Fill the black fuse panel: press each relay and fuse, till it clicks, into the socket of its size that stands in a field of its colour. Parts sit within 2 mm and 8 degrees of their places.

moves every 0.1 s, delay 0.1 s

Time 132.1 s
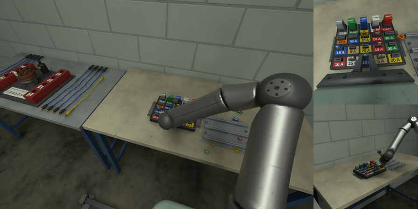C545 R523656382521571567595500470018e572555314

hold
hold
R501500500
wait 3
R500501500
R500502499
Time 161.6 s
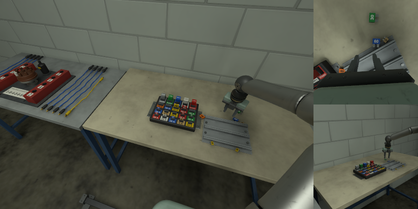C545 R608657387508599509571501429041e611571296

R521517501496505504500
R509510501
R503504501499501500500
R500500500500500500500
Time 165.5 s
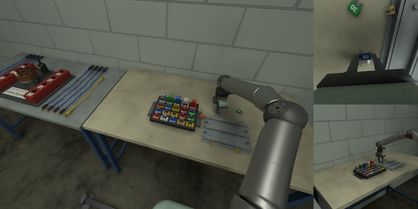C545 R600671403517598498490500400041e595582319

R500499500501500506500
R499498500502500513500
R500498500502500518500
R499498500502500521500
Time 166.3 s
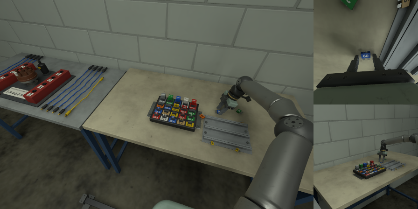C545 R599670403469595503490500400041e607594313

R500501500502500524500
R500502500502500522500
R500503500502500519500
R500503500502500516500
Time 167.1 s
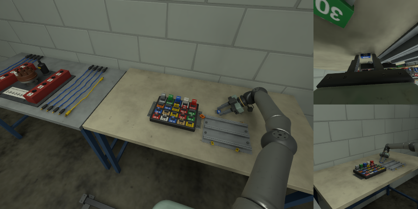C545 R599671403429570507490500400028e609616315

hold
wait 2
R500493500
R500484500500500499500
R497472500500499498500
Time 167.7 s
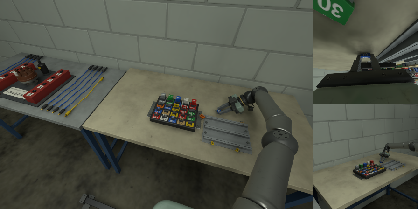C545 R599667403430571507490500400028e609613315

R491464500500496496500
R478459501500490489500e492467505
R465460502500484482500
R455469502502479476500
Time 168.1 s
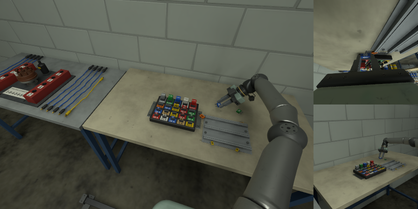C545 R590650403442581498505501400028e605599316

R451478502504477473500
R449485502507477473500
R449490502509476474500e470461504
R450493502512476474500e471464502
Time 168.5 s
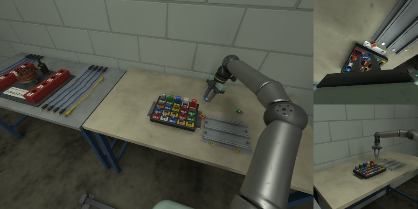C545 R571643404476597492536501407028e596583319

R450496503514476475500e470466500
R450498503516476477500e470467497
R450500503518476479500e471470496
R451501503521476481500e473473495
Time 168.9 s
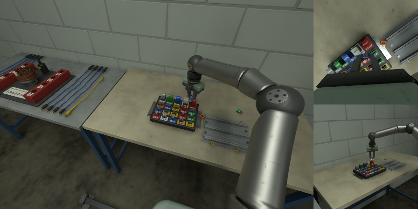C545 R549642406514598513568500426028e582568319

R452504504522476483500
R454508505522477486500
R457512504522479488500e476489501
R466517503518483492500
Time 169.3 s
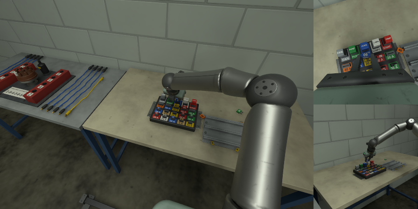C545 R526646408525580555591500458028e567557318

R476521503513487496500
R488519502507493498500
R496514500
R499507500
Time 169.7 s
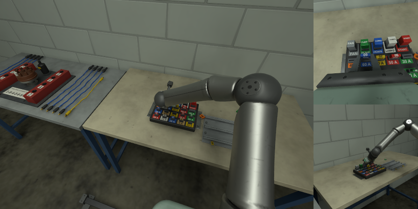C545 R519653409521571567595500470028e564559321

hold
hold
R500501499
R500502499
R500504499
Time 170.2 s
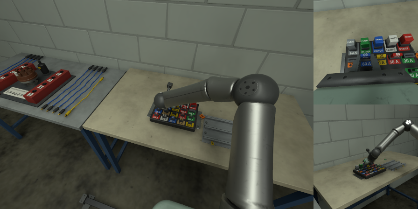C545 R519654408521571567595500470028e563560322

R500505500
R500505500
R501504500
hold
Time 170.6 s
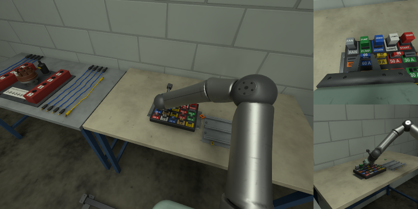C545 R519656408521571567595500470028e563561323

hold
R501509501
R501515501
R501516501
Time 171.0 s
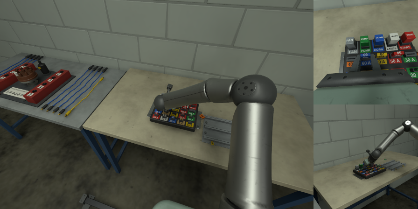C545 R519657409521571568595500470028e563562324

R501517501499500500500e503512506
R501515500
R501514500
R501507500
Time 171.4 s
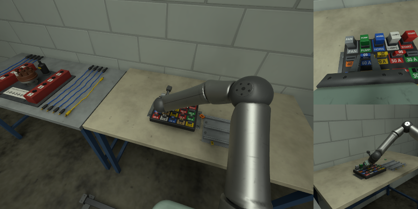C545 R518658409522569569595500470028e563563325

R501500500
R501498500
hold
hold
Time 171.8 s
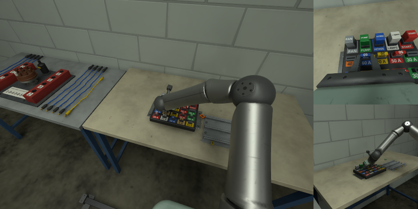C545 R519658408521571567595500470028e563562323

R501499500500500500510
R501499500500500500509
hold
R499501500
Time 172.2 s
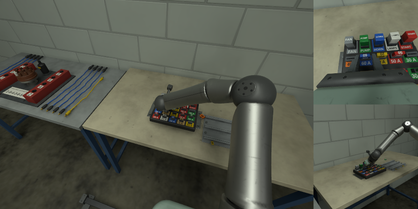C545 R519658408521571567595500470037e563562323

hold
hold
hold
hold
R501492500
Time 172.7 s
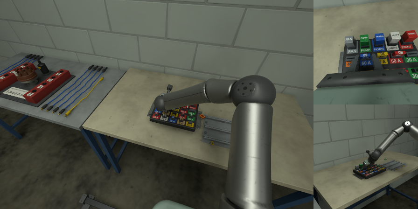C545 R519658408521571567595500470037e563562323

R503484500
R513478499498497500500
R526477499496493501504e525481478
R544481499495489501500e537483472
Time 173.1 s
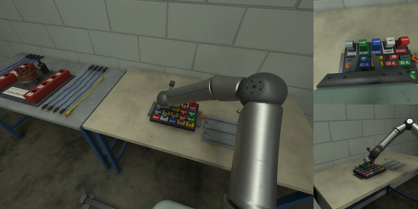C545 R525649408517573566597500475041e569556317

R556488498493486501500e542487468
R561494498492485501500e543494470
R562497499492485501500e545504474
R562501499491484501500e551517478
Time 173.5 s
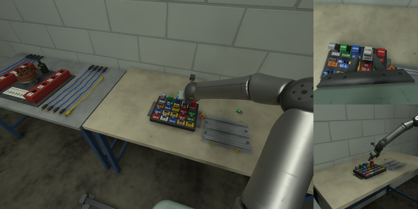C545 R547646407504579561600499494041e582552307

R562503498491484500500e554529481
R562504498492484499500e552538483
R558505499493485498500e544540487
R540504499495489499500e527529493
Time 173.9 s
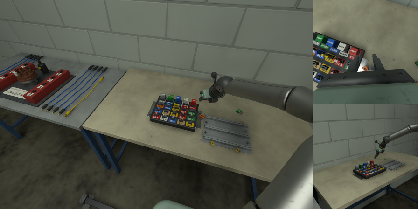C545 R575647406491587549599500517041e605564297

R520503499497494499500e512515497
R509502500498496499500e511517499
R510502500499497499500e516527499
R507503501498496499500e523550500
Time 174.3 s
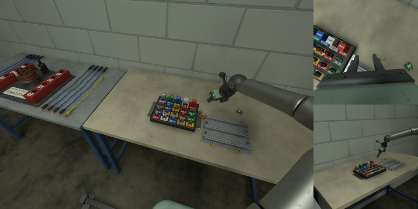C545 R584648406488589544597500526041e614574295

R507502500498496499500e526576502
R513501500e519567499
R511500500500501500500e507533500
Re501508500
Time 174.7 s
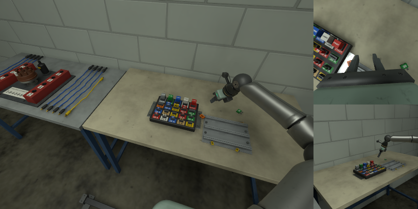C545 R589648406487590542596500530041e624602295

hold
hold
hold
hold
R500493497
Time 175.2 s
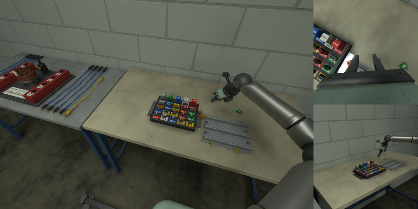C545 R588648406487590542596500529041e624602295

R498488493499501499500
R495490480496504498500
R491495467493506498500e505485486
R489500454490508498500e506486484
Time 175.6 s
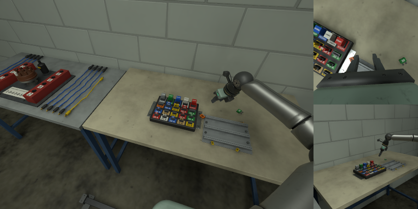C545 R587644399490592539597499525041e624597293

R487505447488509498490e506483481
R486508444487509498500e505483481
R486509443487509498500e504485482
R486511443487510499500e503487483
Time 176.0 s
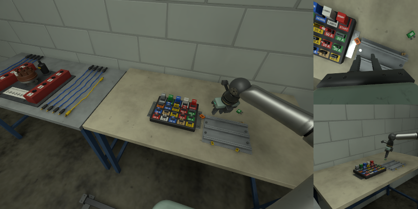C545 R581647377498597524599500512031e627591285

R486512444487510500500e503489484
R487514450488508500500e503493487
R489515457490507500500e503497490
R492515469492505500500e503501494
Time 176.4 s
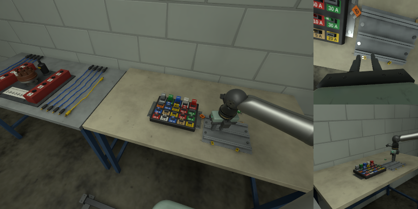C545 R575653351501600505600500497031e628586277

R495514480495503500500
R497509491
R499503497499501501500
hold
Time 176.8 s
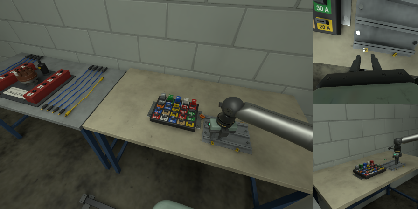C545 R573657346500600501600500494031e629587276

hold
R500510501
R500521501
R500526501
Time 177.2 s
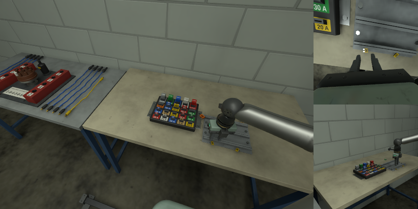C545 R573660346500600500600500494031e629587276

R500524500e501514506
R500519500e501513505
R500513500500499500500
R500507500
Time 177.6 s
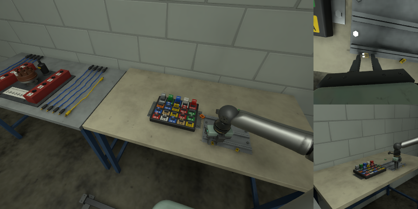C545 R573670346500600500600500494031e630593278

R500504500
hold
hold
R500500500500500500469
hold
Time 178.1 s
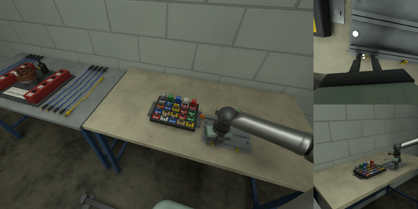C545 R573671346500600500600500495031e630594279

hold
hold
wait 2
R498497496500495500500
R495495491500488500500
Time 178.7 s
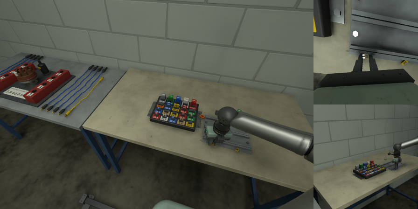C545 R573671346500600500600500496018e630594279

R491497484500479500500e502501494
R488502480500474500500e503504494
R490506485500480500500e502504497
R494508492500489500500e501505500
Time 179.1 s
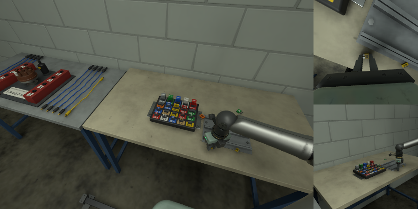C545 R569671339500600501596500527018e631594276

R498506497500495500500
hold
hold
R500502499500500500513
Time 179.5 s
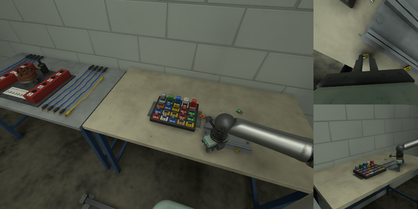C545 R568672338500600501594500534018e631595276

hold
R500502499
hold
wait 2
R499494499499502500500
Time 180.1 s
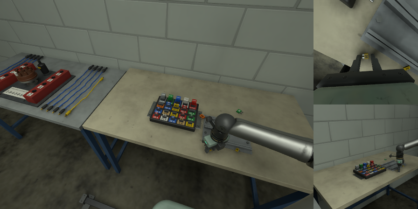C545 R568672338500600501594500534030e631595276

R499485499498504500500
R500480500495513498500
R500481500490525498500e491485513
R499486500486534499500e491490516
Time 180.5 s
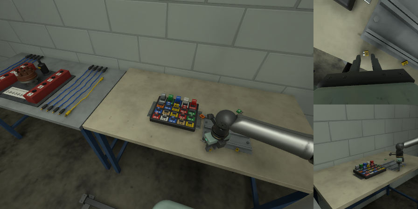C545 R568667338501600497597500525031e630590277

R499492500483540501500e492494515
R499496500482542503500e496500510
R499498501483542506500e501506502
R499499501485541508500
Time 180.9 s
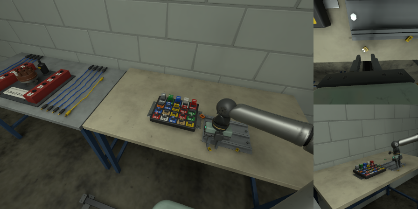C545 R568662338491596474595500468031e627588282

R500500502487540510500e510514485
R501501502490537511500
R502502502492532511500
R501503502495525509500
